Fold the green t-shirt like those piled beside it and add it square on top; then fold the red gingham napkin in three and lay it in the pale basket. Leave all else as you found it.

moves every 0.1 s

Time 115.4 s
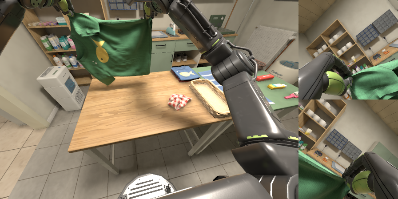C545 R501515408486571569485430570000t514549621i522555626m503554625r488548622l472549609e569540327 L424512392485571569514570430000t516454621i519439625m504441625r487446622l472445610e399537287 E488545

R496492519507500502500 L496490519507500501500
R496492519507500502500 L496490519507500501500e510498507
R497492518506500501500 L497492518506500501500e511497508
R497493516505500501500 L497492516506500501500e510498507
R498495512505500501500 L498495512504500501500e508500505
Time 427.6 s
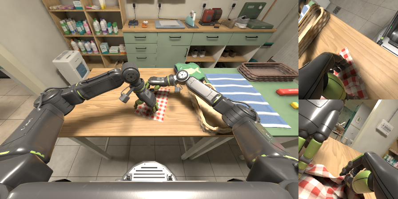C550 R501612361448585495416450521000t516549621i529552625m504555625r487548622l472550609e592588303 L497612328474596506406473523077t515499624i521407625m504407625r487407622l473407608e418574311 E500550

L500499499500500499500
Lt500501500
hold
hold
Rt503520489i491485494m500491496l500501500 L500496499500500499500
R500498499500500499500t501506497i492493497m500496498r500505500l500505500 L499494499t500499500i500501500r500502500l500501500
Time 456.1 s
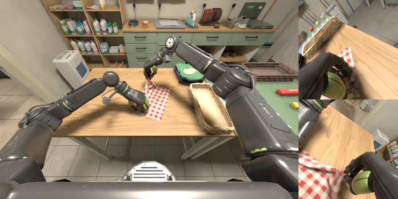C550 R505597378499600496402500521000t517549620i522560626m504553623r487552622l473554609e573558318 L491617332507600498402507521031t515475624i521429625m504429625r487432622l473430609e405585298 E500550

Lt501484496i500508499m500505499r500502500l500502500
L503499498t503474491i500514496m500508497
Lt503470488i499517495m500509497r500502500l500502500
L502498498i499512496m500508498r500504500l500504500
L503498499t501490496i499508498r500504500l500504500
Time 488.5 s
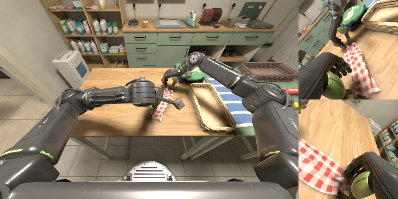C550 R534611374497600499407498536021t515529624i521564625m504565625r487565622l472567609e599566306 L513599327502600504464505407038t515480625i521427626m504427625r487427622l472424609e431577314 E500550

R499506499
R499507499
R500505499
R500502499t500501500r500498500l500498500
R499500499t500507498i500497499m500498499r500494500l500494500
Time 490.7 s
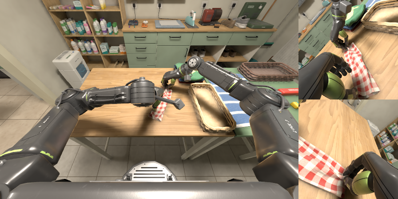C550 R532615375493600500407494535000t515547621i520559625m504557624r487553622l472555609e599569306 L513599327502600504464505407038t515480625i521427626m504427625r487427622l472424609e431577314 E500550

Rt504522488i499480492m500491497
Rr500499500
Rt505523488
Rr500499500l500499500
Rt505524487i501479491r500499500
R499497499501500502500m501491496r500499500
R498495500502500503500l501499500
R498494500502500503500
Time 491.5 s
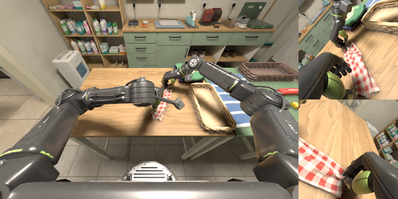C550 R532614375491600502407491535000t515547621i520558626m503555625r487551622l472553609e600569305 L513599327502600504464505407038t515480625i521427626m504427625r487427622l472424609e431577314 E500550

R498495500502500504500
R498497500502500505500
R497498500502500505500
R496498501502500506500
R496499501502500507500
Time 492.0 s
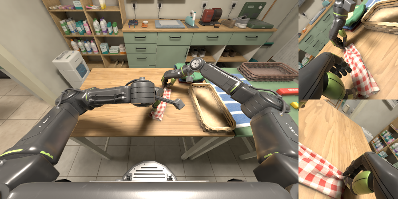C550 R531612376482598505408481535000t515547621i520558626m503555625r487551622l473553609e601572304 L513599327502600504464505407038t515480625i521427626m504427625r487427622l472424609e431577314 E500550

R496500501502500507500
R496500501503500506500
R496499501502500505500
R497500501502500504500
R497501501502500503500
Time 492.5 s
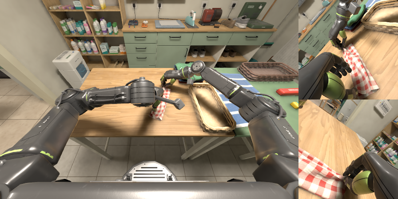C550 R529613377471595509411470534000t515547621i520558626m503555625r487551622l473553609e601576302 L513599327502600504464505407038t515480625i521427626m504427625r487427622l472424609e431577314 E500550

R498502500501500503500
R498503499
R498504499
R497501500500500498500t503517492i500484494m501494497r500501500l500501500
R496499501499500496500t501501500i500493498m501499500r500505500l499505500
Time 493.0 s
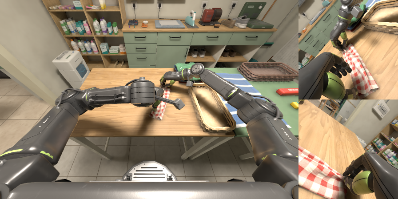C550 R528615378469594510412467534000t515547621i521558626m503555625r487551622l473553609e600578302 L513599327502600504464505407038t515480625i521427626m504427625r487427622l472424609e431577314 E500550

R496498501498500495500t500490503i500500499m501503501r500507500l500506500
R496498500498500494500t500486503i499503499m501505500r500508500l500506500
R496498500498500494500t500486503m501505500l500506500
R496499500498500494500t500491501i500505501m500505500r500505500l500506500e494489507
R497498500498500494500t500497500
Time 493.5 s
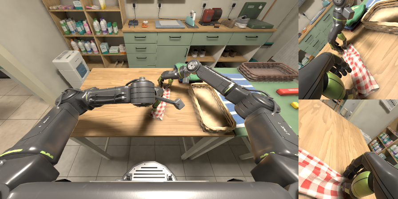C550 R526615378478597506409478534013t515532625i521560625m504560625r487560622l472561609e597573306 L513599327502600504464505407038t515480625i521427626m504427625r487427622l472424609e431577314 E500550

R497498500498501494500t500498499i500503500m500503500r500504500l500504500
R496499500498500494500t500499500i500502500m500502500l500503500
R496499501498500495500t500497500i500504500m500503500r500504500l500504500
R496500500498500495500m500503500
R496498500499500495500t500498500i500502500
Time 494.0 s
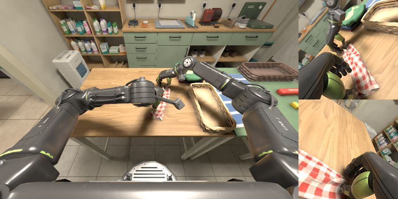C550 R525615379490599502407490536022t515528624i521566625m504566625r487566622l472568609e593570309 L513599327502600504464505407038t515480625i521427626m504427625r487427622l472424609e431577314 E500550

R497494499499500496500
R499490499
R499485499
R500482499
R500482499
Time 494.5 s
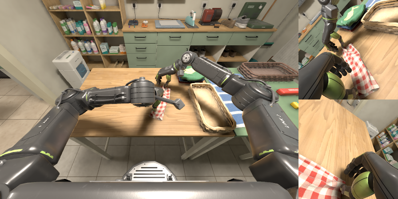C550 R524610379493600501407493536024t515527624i521566625m504567625r487567622l472569609e592566310 L513599327502600504464505407038t515480625i521427626m504427625r487427622l472424609e431577314 E500550

R499483499
R499489499
hold
hold
hold
R500498499500502500500 L500500499
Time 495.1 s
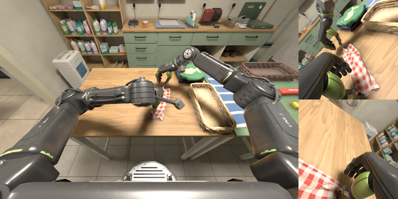C550 R525605379493600501407493536024t515527624i521566625m504567625r487567622l472569609e592564311 L513599327502600504464505407038t515480625i521427626m504427625r487427622l472424609e431577314 E500550

R500498499500505500500 L500501499500501500500
R501497498500509500500 L500503499
R501497498500512500500 L499504499500501500500
R501496498500513500500e509493496 L500505499500502500500
R501496498500514500500e509491496 L500505499
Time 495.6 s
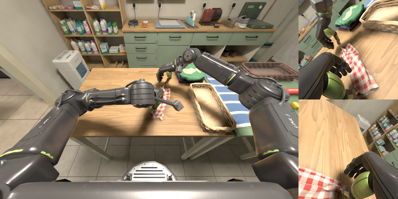C550 R525604379493600501413494549024t515527624i521566625m504567625r487567622l472569609e596562309 L513601327502600504463504407038t515480625i521427626m504427625r487427622l472424609e430578313 E500550

R501497497500515500500 L500505500500501500500
R501497497500515500500t500498500i500502500m500502500r500502500l500502500 L500505500500502500500t500498500i500501500r500502500l500502500
R501498497499515500500 L500504500t500492499i500504500m500502500
R501498497499515500500m500501500 L500503499500501500500t500499500i500501500m500501500l500502500
R501498497500515500500 L500503499500501500500t500491498i500505499m500503499
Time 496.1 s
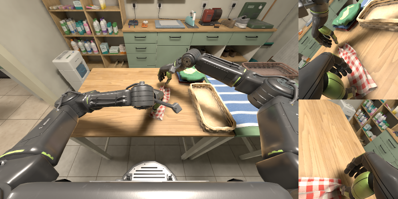C550 R526604378494600502433494574027t515526624i521568625m504568625r487569622l472570609e600559307 L514604327502600504460504409032t515475624i521429626m504428625r487428622l472426609e430580313 E500550

R501498497500515500500 L500503500500502500500t500502500i500500499m500501500
R501499496499515500500 L500503500i500499500
R500499496499515500500t500497500i500503500m500503500r500502500l500503500 L500503500500501500500i500498501
R500499497500515500500 L500502499501501500500
R500499496500515500500i500502500m500502500r500502500 L500502499501501500500
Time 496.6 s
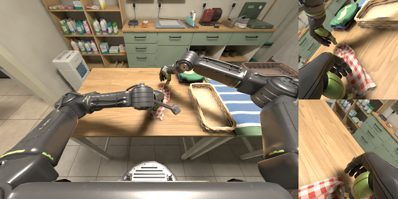C550 R527603376495600504457495590032t515524624i521570625m504570625r487570622l472573609e601558307 L514606328502600504457504410033t515477624i521429626m504429625r487428622l472426609e429581312 E500550

R501500496499515500500e496495503 L500502500500502500500
R501500496499515500500 L500501500
R500501495500515499500 L500501500500501500500
R500502495500515499500 L500501500500501500500
R500502495500515500500 L500501500500501500500
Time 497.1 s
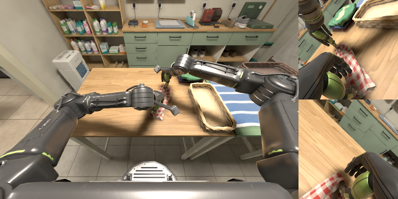C550 R528604375497600504485495599033t514523624i521571625m504571625r487571622l472573609e599556308 L515607328501600504455504411033t515477624i521429626m504429625r487428622l472426609e428581312 E500550

R500502495500515500500 L500500499500501499500
R500502496500514500500 L500500499500501499500
R500502496499512500500 L500500499500501500500
R501502496499509500500 L500500500
R500501497500506500500 L500499500500501500500
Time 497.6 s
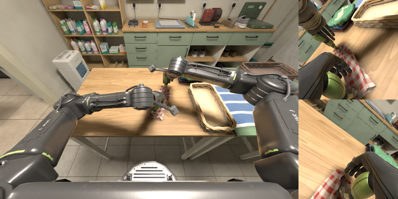C550 R529606373497600504509496599033t515523624i521571625m504571625r487571622l472573609e596557310 L515608328502600504454504412033t515477624i521429626m504429625r487428622l472426609e428581312 E500550

R499500498500503500500 L500499499
hold
hold
R500500499 L500500499
R501502499500500499500 L500502499
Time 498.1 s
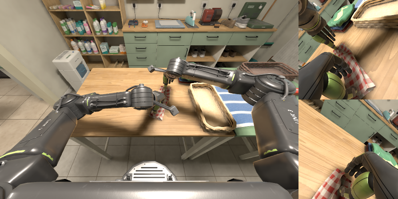C550 R528606372497600504512496599033t515523624i521571625m504571625r487571622l472573609e595558310 L515608328502600504453504412033t515477624i521429626m504429625r487428622l472426609e428581312 E500550

R501504499 L500504500
R500506498499500499500 L499505500
R500507498 L499506500
R500507499499500499500 L499507500
R500507499499500499500 L500507499
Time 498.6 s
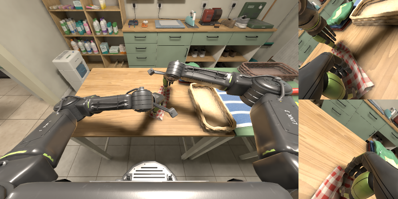C550 R529610372499600503512498599033t515523624i521571625m504571625r487571622l472573609e595559310 L515612329502600504453504412033t515477624i521429626m504429625r487428622l472426609e427583311 E500550

R500508499 L500507499
R500508499e500500500 L499507499
R500508499e498500501 L499507500
R499507499e497504501 L500506499
R499507499 L500505499
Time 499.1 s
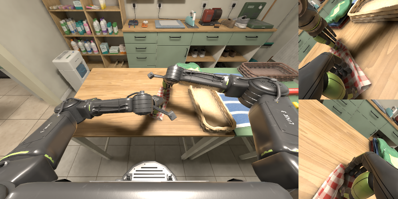C550 R529616372499600502512498599033t515523624i521571625m504571625r487571622l472573609e594561310 L515617328502600504453504412033t515477624i521429626m504429625r487428622l472426609e427586309 E500550

R500504499 L499504499
R500503499 L499503499
hold
Rt501501500r500496500l500496500 Li500502499r500504500l500504500
R500501498t501507499i500496500m500498500r500494500l500494500 L500502500t500493499i500506499m500502499r500507500l500507500
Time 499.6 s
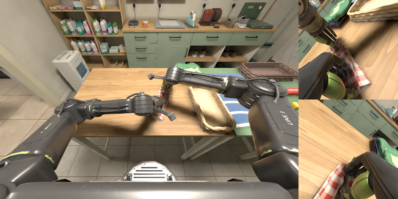C550 R529617372499600503512498599032t515523624i521571625m504571625r487569622l472571609e594562310 L515617329502600504453504412032t515477624i521431625m504429625r487431622l472429609e426586309 E500550

R499501497t502515497i500493499m500496499 L500502501501500500500t501484497i500510498m500505499
R499501497t502525493i500487497m500493498 L500502501t502473492i500514497m500507498r500503500
R500501497t503529489i499483495m500491497r500497500l500497500 L501501501t503471488i499515495m501509497r500502500l500502500
R500500496t502520492m500492498r500496500l500496500 L501499501501500499500t502481492i499511496m501508498r500504500l500504500
Rt501508497i500493498r500495500l500496500 L501498500t501494498i500506498r500505500l500505500
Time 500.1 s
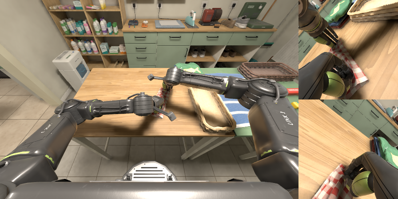C550 R529617371499600502512498599000t517548618i520560623m504560622r487563622l472564609e594562310 L515618330503600505453505412000t516451617i520443623m505440622r487438622l472436609e427587309 E500550

R499499497501500500500t500503499i500493498m500498500r500496500l500496500 L500498500t501499501i500506499m500502501
R499499497t500500501i500494499m500499501r500497500l500497500 L501499501501500500500t500500501r500504500l500504500
R500499497t500498501i500495499r500497500l501497500 Lt500501501i500505499r500503500
R500499497t500499501i500495499m500499501r500497500l501497500 L500499500501500499500t500502502i500504500m500501501r500504500l500503500
R499499497t500500501 L500498501t500503502i500503500l500502500
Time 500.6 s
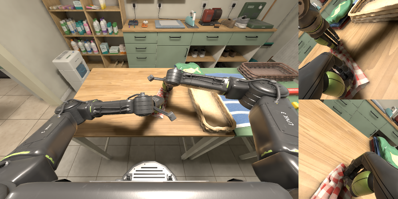C550 R529617370499600503512497599000t516546620i521557623m504558624r487558622l473559609e595562310 L516618330503600506453507412000t516455620i521444624m505441624r487444622l472441609e427587309 E500550

R499499497t500502500i500496499m500499500r500498500l500498500 Lt500500501i500504499l500502500
R499499497501500499500t501507497i499494498m500497499 L501499501501500500500t501495499i500505499m500502500r500502500l500502500
Rt501511496i499492498m500496499r500498500l500499500 L501499501t501493498i499506498m500503500
R499499497t502514493i499490496m500495498l500499500 Lt501489496i499509497m500504499r500502500l501502500
Rt503517491i500488495m500495498r500498500l500498500 L500499501501500499500t502487494i499511495m500505498r500502500l501502500
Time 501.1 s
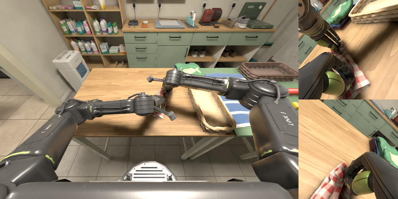C550 R529617369500600504512496599000t515549620i520556624m504556623r487555622l473558609e595562310 L516618331503600507453508412000t515453621i521445625m505445624r487446622l472444609e427587309 E500550

R500499497t503518490i500486494m500494498 L500499501t502487494l500502500
L500499501t503484492i499514494m500504498l500502500
R499499497t504516491i498485494r500499500l500499500 L501499501501500500500t504481489i499516493m500505498r500501500
R499499497501500500500t504517491i498485494m501495498r500498500l500498500 Lt504480489i499517493
L500499500m500505498
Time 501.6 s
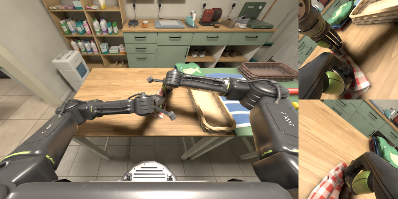C550 R529617368500600505512495599000t515552618i522555624m504554623r487553622l472555609e595563309 L517618332504600508453509412000t515450619i521445625m504447623r487448622l473446609e427587309 E500550

Ri498484493 Li499518492m500505498r500501500l500501500
Rt504517490m500494498 Lt504481489
Rr500499500 Lm501505498r500501500
Ri501482493
Rt505518490l500499500 Lt504480489
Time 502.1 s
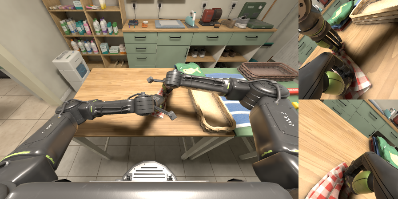C550 R529617368500600505512495599000t514552619i520556625m504553623r487552622l472554609e596563309 L517618332504600508453509412000t515450619i522446625m505447623r487449622l472447609e427587309 E500550

Rm501494497
Rt504518490r500499500l500499500 Li498518492
Rm501493497l500499500 Lm500506497r500501500l500501500
Rr500499500l500499500
Rr500499500
Rl500499500
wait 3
R500499500t503508496i496492497m501495498 L499500498t503484491i497516493m500505498
R501499501499500500500t503511494i496490496m501494497 Lt502496499i498508497m500501500r500496500l500496500
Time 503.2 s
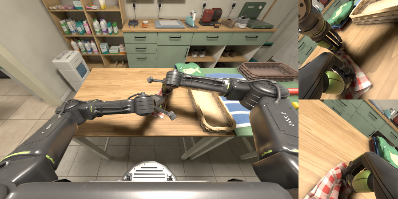C550 R529617368500600505512495599000t515556618i524550624m504553624r487550622l472552609e596563309 L517618332504600508453509412000t515450620i523446625m504447623r487450622l472448609e427587309 E500550

R501499502t502505498i496493497m500496498r500501500l500502500 L499501497t500510504i499499500m500496502r500493500l500494500
R500499503t501492504i498500500m500501500r500505500l500505500 L499501497499500500500t500515504i500495500m500493501r500490500l500491500
R500500503t500482506i499505501m500503501r500507500l500506500 L498501498i499495500m500494501r500493500l500494500
R500500502t501481506i500507501m500504501r500507500l500506500 L498501498499500501500t500511502i499493500m500495501r500495500l500494500
R500499502499500500500i499507501l500504500 Lt500510502
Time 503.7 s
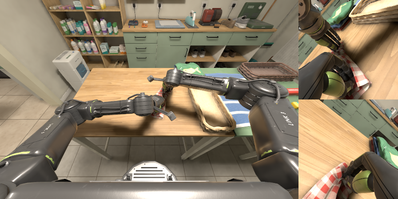C550 R529617370500600504512496599000t514553618i523553624m504554624r487557622l472558609e595563310 L516618331504600507453508412005t515461623i521441625m504441625r487440622l472439609e427587309 E500550

R500499502t501482506i499508501m500505501l500503500 L499501497t500513502i499494500m500497500r500497500l500496500
R501499503i499508502 L498501497499500500500t500513502i500498500l500498500
R500499502t501482506i498509502m500505501r500501500l500502500 L498502497t500514502i500499500m500497500r500497500l500497500
R500500502t501490502i498506501 L499502497499500501500t500512502
R500500502499500500500t500493501i498505500m500502500r500502500l500502500 L499502497t500513501i500498500m500497500r500497500l500497500
